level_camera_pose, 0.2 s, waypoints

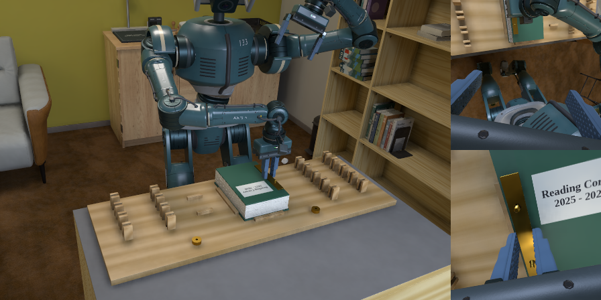R 181 694 1131, 0 100 0, -90 0 -43, 19. L 239 341 1311, -36 90 -24, -92 -38 -9, 110. Base. Camera 1609, 3 48 88, 100 -6 0
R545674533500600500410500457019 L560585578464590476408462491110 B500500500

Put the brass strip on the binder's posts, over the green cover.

R545674533500600500410500457000
